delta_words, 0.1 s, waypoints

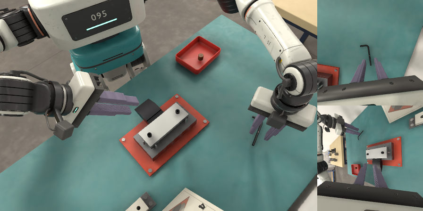R -106 491 284, 64 71 30, -64 70 -31, 26. L 256 614 253, 0 100 0, 87 0 -49, 31. Base. Camera 655, -6 87 50, 100 6 0

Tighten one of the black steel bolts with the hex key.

R right 1 down 1 tipaway 0 L down 16 near 2 tipaway 0 close 6 B500500500
